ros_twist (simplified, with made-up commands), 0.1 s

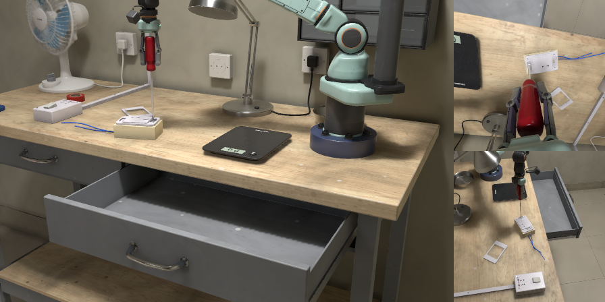R 457 -241 370, 1 -1 -100, 93 -36 2, 27. Camera 658 1141 617, -27 -90 -35, -96 29 0

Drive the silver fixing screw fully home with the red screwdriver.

twist: {linear: {x: 0.000, y: 0.000, z: 0.000}, angular: {x: -0.03, y: 0.01, z: 2.02}}
gripper: {position: 0.000}
